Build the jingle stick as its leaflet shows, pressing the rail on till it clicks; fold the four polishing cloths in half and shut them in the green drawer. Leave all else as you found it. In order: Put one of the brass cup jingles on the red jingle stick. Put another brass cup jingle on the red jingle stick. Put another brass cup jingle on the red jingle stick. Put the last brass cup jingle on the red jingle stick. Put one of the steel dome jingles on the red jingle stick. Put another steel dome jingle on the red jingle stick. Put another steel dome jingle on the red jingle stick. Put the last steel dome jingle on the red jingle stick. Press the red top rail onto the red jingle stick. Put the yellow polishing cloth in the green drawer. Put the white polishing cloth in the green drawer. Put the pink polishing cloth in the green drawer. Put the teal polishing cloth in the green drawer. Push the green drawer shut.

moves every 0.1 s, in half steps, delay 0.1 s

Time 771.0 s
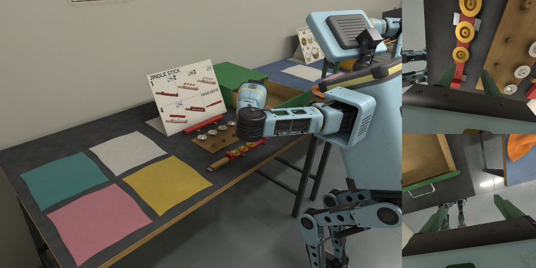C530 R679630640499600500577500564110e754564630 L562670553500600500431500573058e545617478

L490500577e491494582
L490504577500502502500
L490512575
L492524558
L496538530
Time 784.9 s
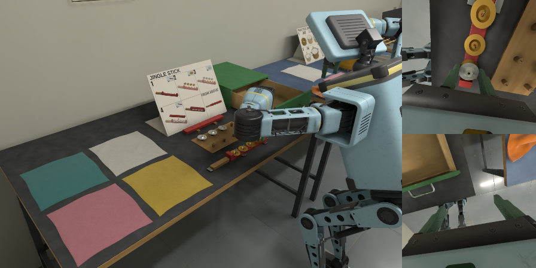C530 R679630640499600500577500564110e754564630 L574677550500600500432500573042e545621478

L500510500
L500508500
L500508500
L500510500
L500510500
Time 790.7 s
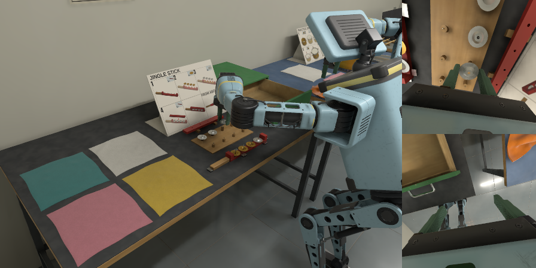C530 R679630640499600500577501564110e754564630 L535671574500600500432500573042e544619497

L545494449
L545500447e503494448
L546502445
L545502447
L545502447
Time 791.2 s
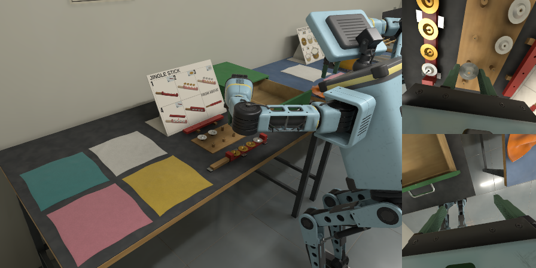C530 R679630640499600500577501564110e754564630 L548669559500600500432500573042e545618480

L545500447
L545500447
L545504447
L543508451
L528520467
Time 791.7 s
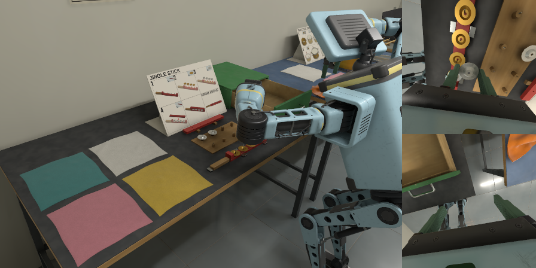C530 R679630640499600500577501564110e754564630 L560670545500600500431500573042e547618469

L514532484
L505530495
L500520498
L500510500
hold
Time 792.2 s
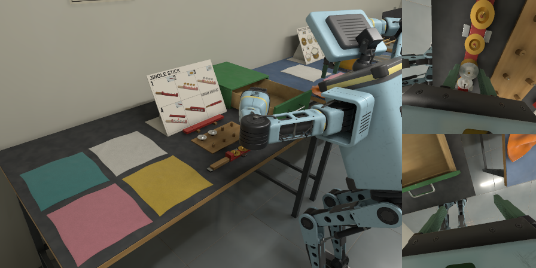C530 R679630640499600500577501564110e754564630 L564676540500600500432500573042e549620465

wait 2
L500502500
L498504500500502500500
L498506500
L500508500
L500508500
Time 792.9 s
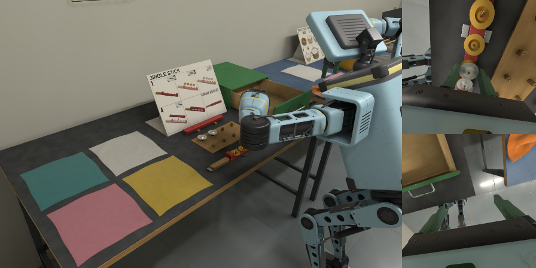C530 R679630640499600500577500564110e754564630 L564677541500600500432500574042e549621465

L500508500
L500508500
L500508500
L500508502
L500508502
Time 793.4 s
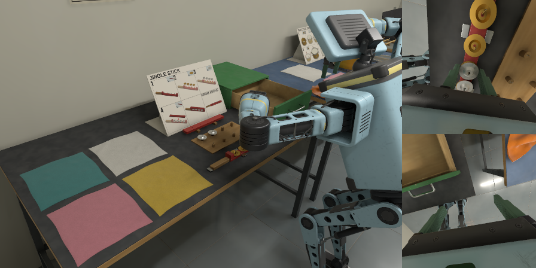C530 R679630640499600500577500564110e754564630 L564680540500600500432500574042e548621465

hold
hold
hold
L500500498500500502516
hold
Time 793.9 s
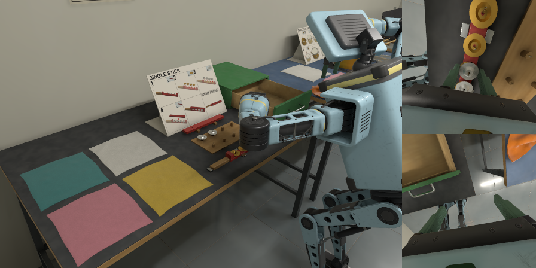C530 R679630640499600500577500564110e754564630 L564681541500600500432500574042e548622465

L500500500500500500500
hold
L500494500
L500484500
L500470502e498484498
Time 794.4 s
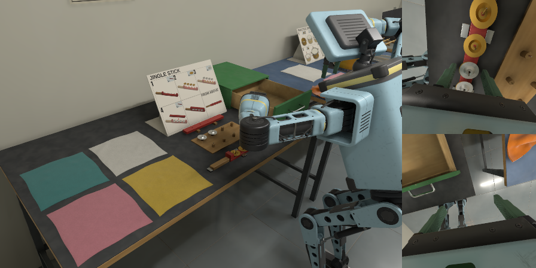C530 R679630640499600500577500564110e754564630 L564680540500600500432500573058e549621465

L496456503
L481456510
L459470523
L442486531
L435494534
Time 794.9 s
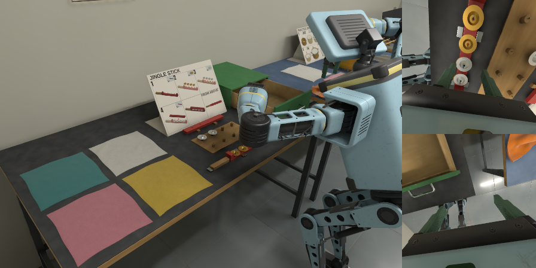C530 R679630640499600500577500564110e754564630 L557670544500600500432500573058e547618468

L433498536
L433500536
L435500534
L435500534e493494535
L435500536
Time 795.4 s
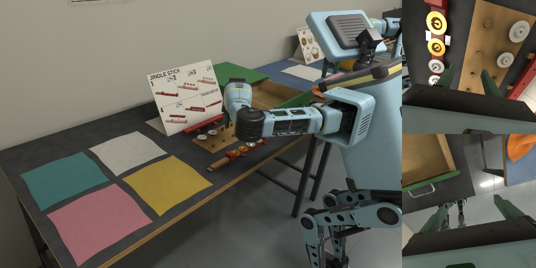C530 R679630640499600500577500564110e754564630 L539670554500600499432501574058e545618478

L433500536502498502500
L437508532
L442518531
L457532523
L481542510
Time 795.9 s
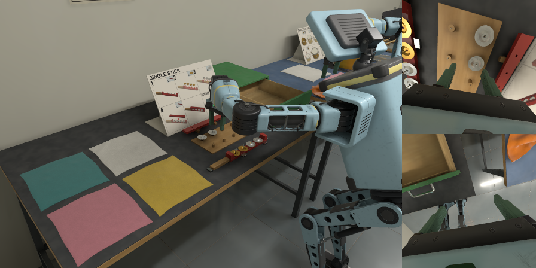C530 R679630640499600500577500564110e754564631 L524672562500600500432500573058e544619488

L496540501
L500530500
L500518500500500500500
hold
hold
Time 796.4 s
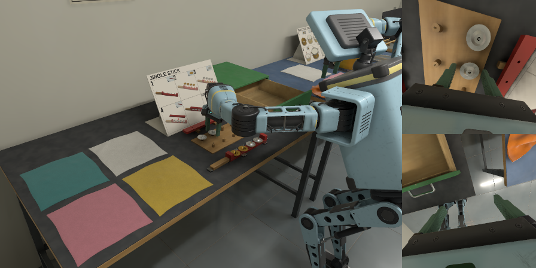C530 R679630640499600500577500564110e754564631 L521681563500600500432500573058e544623490

hold
L500500500500500500495
hold
L500500500500500500495
hold
L500500500500500500495
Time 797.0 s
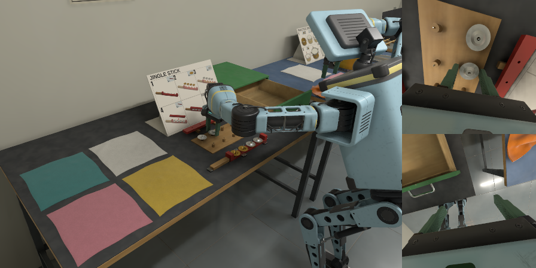C530 R679630640499600500577500564110e754564631 L521681563500600500432500573048e544623490

hold
L500500500500500500495
hold
hold
L500500500500500500505
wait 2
L500490500
